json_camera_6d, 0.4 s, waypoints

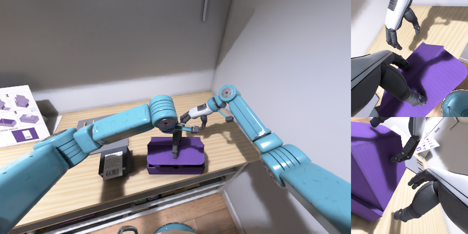R 84 46 630, -13 69 71, -99 -13 -5, 75, tips 16 2 124, 21 92 125, 4 92 125. L 5 116 517, 4 90 44, -15 44 -89, 83, tips 15 2 124, 21 -96 125, 4 -95 125. Base. Head 0 46. Camera 1428, 0 -70 -72
{"right": {"position": [0.084, 0.046, 0.630], "rotation": [-0.058, 0.713, -0.699, -0.990, -0.130, -0.051], "gripper": 0.075, "thumb": [0.016, 0.002, 0.124], "index": [0.021, 0.092, 0.125], "middle": [0.004, 0.092, 0.125]}, "left": {"position": [0.005, 0.116, 0.517], "rotation": [0.988, 0.030, -0.149, -0.147, 0.440, -0.886], "gripper": 0.083, "thumb": [0.015, 0.002, 0.124], "index": [0.021, -0.096, 0.125], "middle": [0.004, -0.095, 0.125]}, "base": [0.000, 0.000, 0.000], "head": [0.001, 0.802]}

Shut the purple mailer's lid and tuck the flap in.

{"right": {"position": [0.038, 0.088, 0.676], "rotation": [-0.043, 0.717, -0.696, -0.996, -0.090, -0.030], "gripper": 0.075, "thumb": [0.016, 0.001, 0.124], "index": [0.021, 0.092, 0.125], "middle": [0.004, 0.092, 0.125]}, "left": {"position": [0.005, 0.117, 0.517], "rotation": [0.988, 0.030, -0.152, -0.150, 0.436, -0.887], "gripper": 0.082, "thumb": [0.015, 0.002, 0.124], "index": [0.021, -0.095, 0.126], "middle": [0.004, -0.095, 0.125]}, "base": [0.000, 0.000, 0.000], "head": [0.001, 0.802]}
